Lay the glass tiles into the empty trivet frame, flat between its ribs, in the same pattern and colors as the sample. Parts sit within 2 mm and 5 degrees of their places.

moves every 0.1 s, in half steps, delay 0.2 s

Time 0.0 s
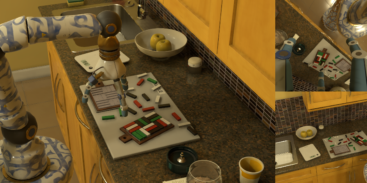C534 R479702540500600501448499586142t500418647i571541647m429541647e401645518

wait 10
R500500504500506500500t500506500i495497500m505497500
R497500510498512499500t500512500i490494500m510494500
R494500518498522499500t500511500i490494500m510494500
R492500525500532500500t500509499i491495499m509495499
R492500530500536500500t500506500i491495500m509495500
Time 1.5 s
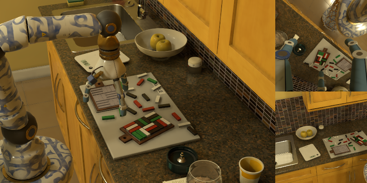C534 R479702541500600500452500588135t500424647i566538647m434538647e401644519

R490498529500536500500t500505500i490495500m510495500
R490498529502536501500t500506500i490494500m510494500
R490500529502536501500t500507500i490494500m510494500
R492500530500538500500t500508500i490494500m510494500
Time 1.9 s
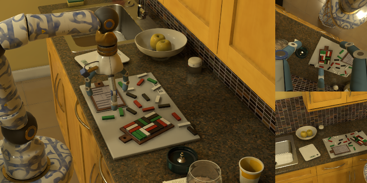C534 R477702547500600500477500597111t500434647i554531647m446531647e400644521

R492500530500538500500t500508500i490494499m510494499
R490500529500536500500t500508500i490494495m510494495
R491500527500536500500t500508500i490494491m510494491
R492500530500536500500t500509500i489494487m511494487
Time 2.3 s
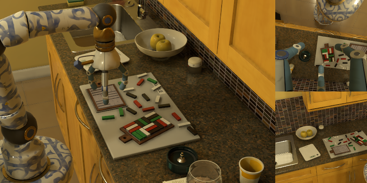C534 R475702554500600500505500600086t500444647i542524647m458524647e400644523

R492500530503536499500t500510497i490494490m510494490
R490500529503536499500t500512492i490494494m510494494
R490498529500538500500t500512488i491495498m509495498
R492500530500538500500t500512489i495497500m505497500
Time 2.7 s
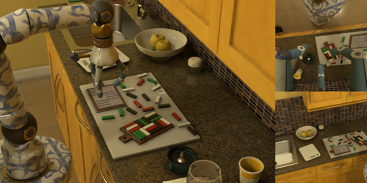C534 R473702560500600500532500595057t500454646i528516634m472516634e400643525

R492500530500536500500t500510493i496498500m504498500
R491500527500536500500t500508497
R491500527502536501500t500506499
R490500529503536499500t500505500
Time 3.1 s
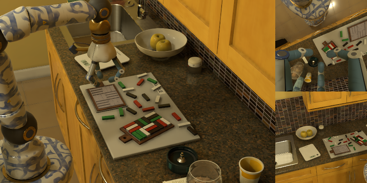C534 R471702566500600499558500582035t500470633i520512633m480512633e400643527

R490498529501536498500t500495502i498499499m502499499
R492498530500536500500t500502500i500500501m500500501
R493500528500536500500i501500500m499500500
R492500525500534500500t500505499i501500500m499500500
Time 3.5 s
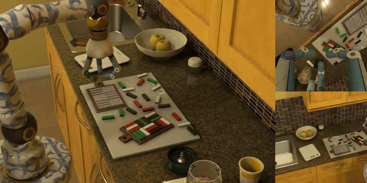C534 R468702573500600500578500563029t500475633i519511632m481511632e400643528

R492500521502528501500
R495500516502520501500
R498500508500512500500
R498500503
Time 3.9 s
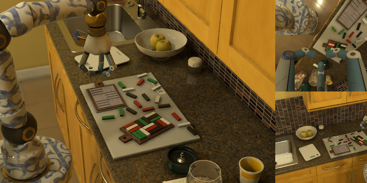C534 R467702578500600500591500541028t500478633i519511632m481511632e401643530

hold
hold
hold
B501503498
B503512491
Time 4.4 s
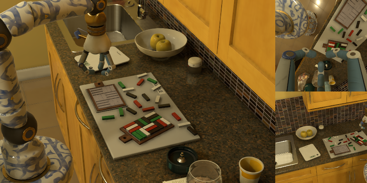C534 R466702580500600500593500536028t500478633i519511632m481511632e402643531

B507525483
B510536475
B512544469
B514548465
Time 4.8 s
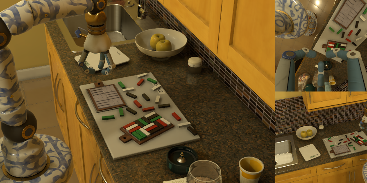C534 R466702582500600500594500534028t500478633i519511632m481511632e400643536

B515549465
B513546468
B511540472
B508530478
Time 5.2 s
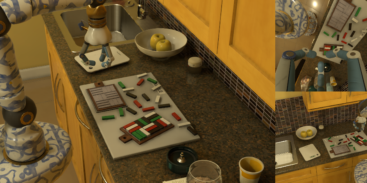C534 R466702596500600500597500524028t500478633i519511632m481511632e396643556

B505517487
hold
hold
hold
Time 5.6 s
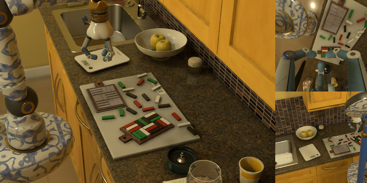C534 R467702605500600500598500517028t500478633i519511632m481511632e394643569

hold
R499514502
R499532502
R498562503
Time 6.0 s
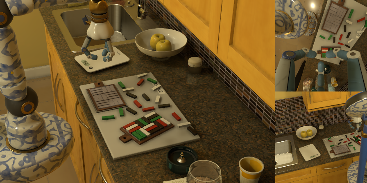C534 R467702604500600500598500518028t500478633i519511632m481511632e394643569

R498590503
R499600502
R500600500
R500600500501498498500
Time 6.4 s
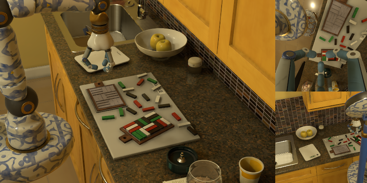C534 R467715605499600500598501517028t500478633i519511632m481511632e395643569

R500598500
R500588500
R500576500
R500554500
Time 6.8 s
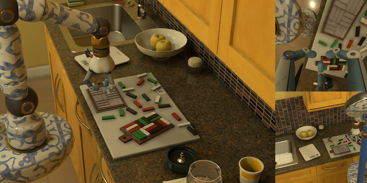C534 R467737605500600500598500518028t500478633i519511632m481511632e399642573

R500532500
R500514500
hold
hold
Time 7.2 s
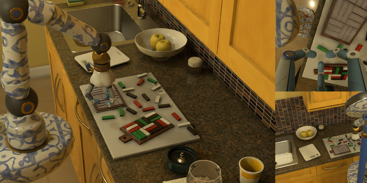C534 R467750605500600500598500518028t500478633i519511632m481511632e405643577

hold
hold
R497518498
R495536497
R495538497
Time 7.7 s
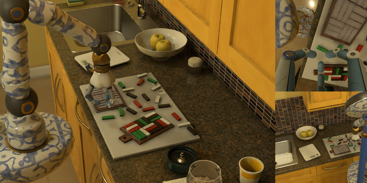C534 R467751605500600500598500518028t500478633i519511632m481511632e405643577

R496534495
R498530496
R498526499
hold
